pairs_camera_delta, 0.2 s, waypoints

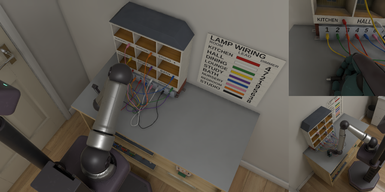R -195 -2 1576, -23 11 97, 83 -49 25, 5, tips 17 33 107, 18 61 108, 6 44 74, -10 40 66, -22 39 60. Base. Camera 1327, -5 -52 -85

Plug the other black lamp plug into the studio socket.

position x=-1 y=-1 z=-1 rotation rx=+0.1 ry=-0.2 rz=+0.1 grip=-3 thumb thumb_x=+0 thumb_y=+1 thumb_z=+0 index index_x=+0 index_y=-5 index_z=+0 middle middle_x=+0 middle_y=+0 middle_z=+0 ring ring_x=+0 ring_y=+0 ring_z=+0 little little_x=+0 little_y=+0 little_z=+0
